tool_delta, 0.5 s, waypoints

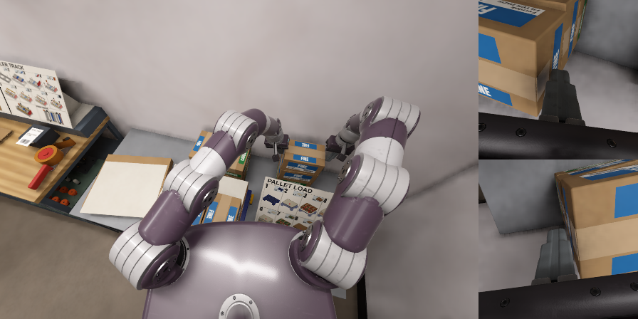R 401 740 469, -7 100 2, -97 -8 21, 0. L 191 746 514, 35 92 18, -91 29 29, 0. Base. Head 0 58. Camera 995, 0 85 53, 100 0 0

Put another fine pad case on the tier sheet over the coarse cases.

R500515486500500500500 L496481491500501500500 B500500500 E499500
